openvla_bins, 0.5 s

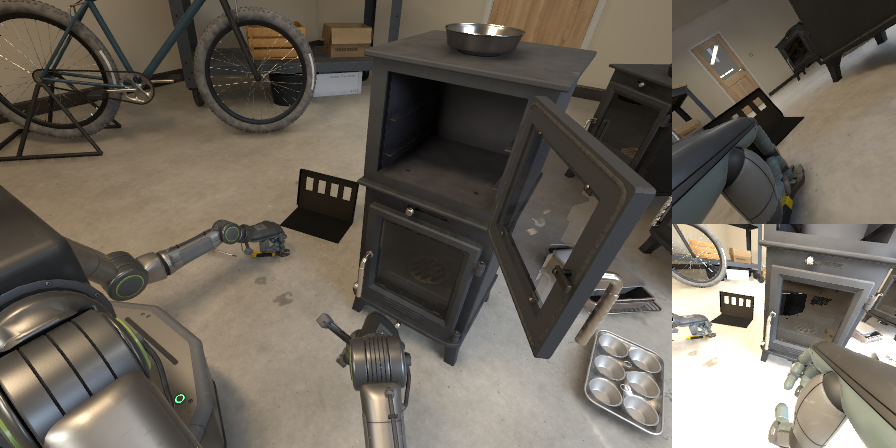R 33 258 762, -37 57 73, 59 -47 66, 11, tips 21 35 128, 21 76 130, 8 52 89, -12 48 78, -26 46 71. L -209 96 1377, 27 61 74, -73 63 -26, 0, tips 25 -52 95, 20 -57 148, 7 -52 89, -12 -48 78, -27 -46 71. Camera 921, 3 -81 -59

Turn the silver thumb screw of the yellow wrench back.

128 128 128 128 128 128 25 128 128 128 128 128 128 128 128 128 128 128 128 128 128 128 123 127 126 128 128 128 0 128 128 128 128 128 128 128 128 128 128 128 128 128 128 128
